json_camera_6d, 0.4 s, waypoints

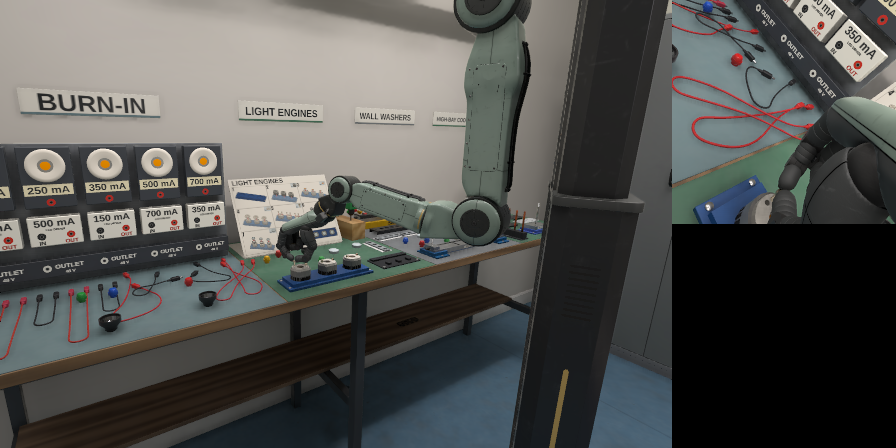R -117 106 1074, -10 95 30, -89 -22 40, 0, tips 22 45 129, 25 66 131, 8 53 79, -13 51 69. Base. Camera 1233, 2 -97 -24
{"arm": {"position": [-0.117, 0.106, 1.074], "rotation": [-0.450, 0.226, -0.864, -0.887, -0.221, 0.404], "gripper": 0.000, "thumb": [0.022, 0.045, 0.129], "index": [0.025, 0.066, 0.131], "middle": [0.008, 0.053, 0.079], "ring": [-0.013, 0.051, 0.069]}, "base": [0.000, 0.000, 0.000]}

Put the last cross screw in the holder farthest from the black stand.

{"arm": {"position": [-0.115, 0.111, 1.073], "rotation": [-0.455, 0.216, -0.864, -0.885, -0.222, 0.410], "gripper": 0.000, "thumb": [0.022, 0.048, 0.128], "index": [0.025, 0.063, 0.130], "middle": [0.008, 0.053, 0.082], "ring": [-0.013, 0.050, 0.073]}, "base": [0.000, 0.000, -0.001]}
